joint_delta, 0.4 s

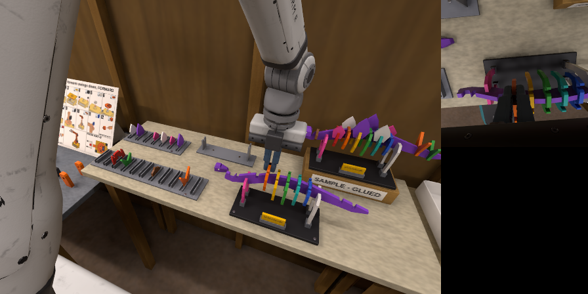R joints 19 23 115 0 42 -19, 500 -154 130, 0 0 -100, 0 -100 0, 5. Torso joints 505. Base. Camera 109 -178 471, 74 29 -61, 37 -93 1

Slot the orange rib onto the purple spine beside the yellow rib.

R500511504500484500495 B500500500
